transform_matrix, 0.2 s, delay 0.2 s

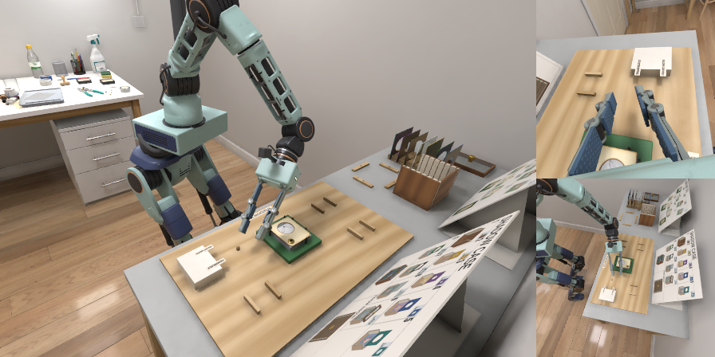R 498 -268 887, 1 -77 -64, -100 -1 0, 36. Base. Camera 781 -732 1379, -40 74 -54, 86 50 5
matrix: 0.006 -1.000 0.014 0.498 -0.641 -0.014 -0.767 -0.268 0.768 -0.004 -0.641 0.887; gripper: 0.036
base: 0.000 0.000 0.000

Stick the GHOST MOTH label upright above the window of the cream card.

matrix: -0.182 -0.959 -0.216 0.430 -0.616 0.282 -0.736 -0.322 0.767 -0.001 -0.642 0.875
